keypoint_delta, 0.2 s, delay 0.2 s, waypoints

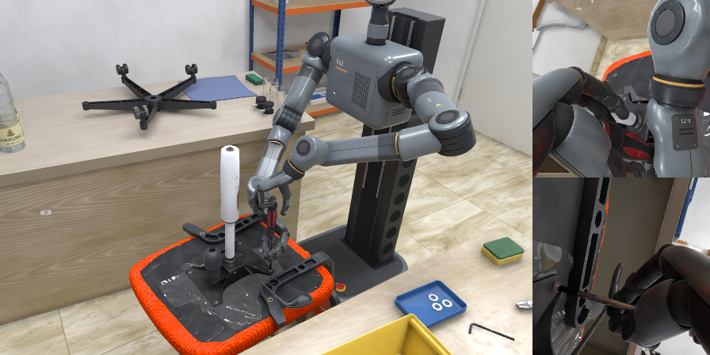R 35 891 963, -31 51 -80, 93 0 -37, 0, tips 16 42 123, 24 52 125, 6 51 124, -13 51 120. L 39 759 1014, 2 98 -21, 99 -5 -15, 50, tips 17 -13 123, 27 -80 125, 6 -80 125, -13 -40 66. Camera 1584, 2 54 84, 100 -3 0

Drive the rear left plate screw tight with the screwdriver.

R500500500500500500500500500t501502500i500497499m500500500r500500500 L500500498491501504511500502t500494500i500505500m500505500r500500500
